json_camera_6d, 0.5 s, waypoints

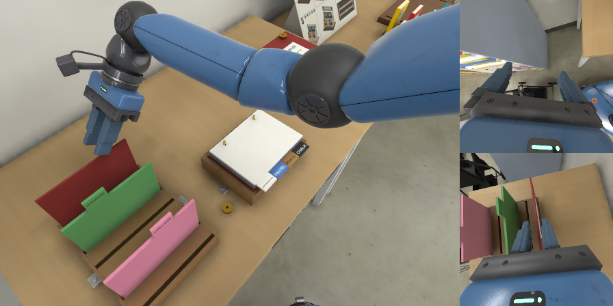R -246 -18 543, -44 84 31, -75 -54 39, 24. L -184 395 166, -65 37 67, 69 -10 72, 94. Base. Camera 611, 2 -59 -81
{"right": {"position": [-0.246, -0.018, 0.543], "rotation": [-0.493, 0.065, -0.868, -0.748, -0.540, 0.385], "gripper": 0.024}, "left": {"position": [-0.184, 0.395, 0.166], "rotation": [-0.330, -0.925, 0.189, 0.686, -0.097, 0.721], "gripper": 0.094}, "base": [0.000, 0.000, 0.000]}

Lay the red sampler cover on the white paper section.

{"right": {"position": [-0.264, 0.017, 0.557], "rotation": [-0.493, 0.065, -0.868, -0.748, -0.542, 0.384], "gripper": 0.024}, "left": {"position": [-0.184, 0.395, 0.166], "rotation": [-0.330, -0.925, 0.189, 0.686, -0.097, 0.721], "gripper": 0.094}, "base": [0.000, 0.000, 0.000]}
